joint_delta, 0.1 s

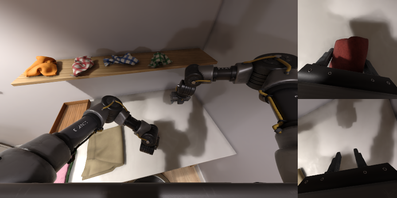R joints 95 27 -110 103 -65 -19 -17, 584 -191 992, 35 1 -94, 2 -100 -1, 40. L joints 66 -8 -125 97 -64 -62 4, 413 -23 799, 56 -13 -82, -22 -97 0, 80. Torso joints 832. Base. Head 0 48. Camera 129 0 1526, 67 0 -74, 0 -100 0

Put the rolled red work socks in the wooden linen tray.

L500500500499501500499497 B500500500 E499500
